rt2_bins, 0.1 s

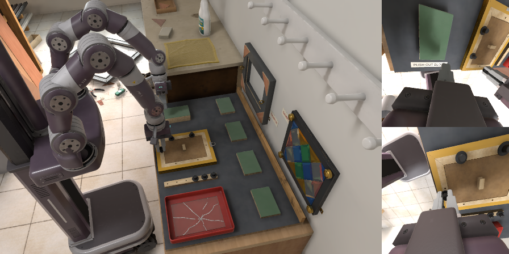R 351 -161 76, -1 -1 -100, 99 -16 0, 13. L 424 41 109, -6 -32 -95, -16 -93 33, 0. Base. Camera 261 -909 923, 20 68 -71, 94 -33 -5

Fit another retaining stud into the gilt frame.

0 128 128 127 128 128 128 255 128 128 128 128 128 128 255 128 128 128
